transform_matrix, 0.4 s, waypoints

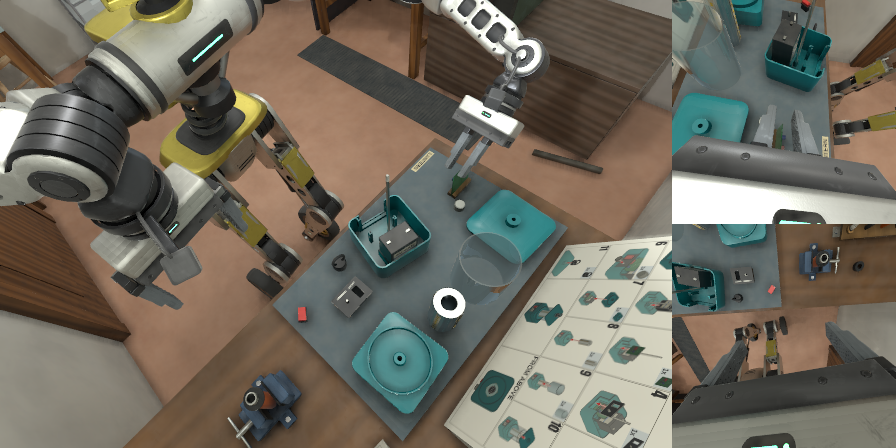R 374 -279 325, 0 0 -100, 0 -100 0, 110. L 530 150 117, -14 -71 -69, -97 24 -5, 22. Base. Camera 648 -292 707, -37 32 -87, 81 57 -14
right matrix: 1.000 -0.001 0.000 0.374 -0.001 -1.000 0.001 -0.279 0.000 -0.001 -1.000 0.325; gripper: 0.110
left matrix: -0.201 -0.969 -0.140 0.530 -0.665 0.240 -0.707 0.150 0.719 -0.049 -0.693 0.117; gripper: 0.022
base: 0.000 0.000 0.000

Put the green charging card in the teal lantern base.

right matrix: 1.000 -0.001 0.000 0.373 -0.001 -1.000 0.000 -0.278 0.000 0.000 -1.000 0.325
left matrix: -0.156 -0.984 -0.083 0.536 -0.655 0.166 -0.737 0.208 0.739 -0.061 -0.671 0.102
base: -0.001 0.000 0.000
